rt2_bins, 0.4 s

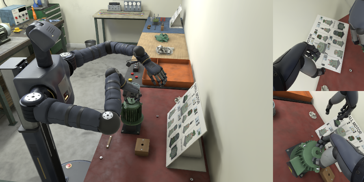R 467 51 180, 1 -2 -100, 92 38 0, 36, tips 15 20 124, 24 71 125, 6 72 125, -10 42 56, -22 42 51. L 621 132 244, 35 -6 -93, -53 81 -25, 46, tips 15 -16 124, 21 -77 126, 4 -78 125, -13 -78 122, -28 -80 109. Base. Camera 513 -932 873, -1 84 -54, 100 1 -1

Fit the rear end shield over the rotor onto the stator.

0 128 128 128 128 128 128 193 126 110 133 129 137 130 128 137 131 128 128 128 128 128 128 128 128 128 128 128 128 132 128 128 128 128 128 128 128 128 128 128 128 128 128 128 128 128 128 128
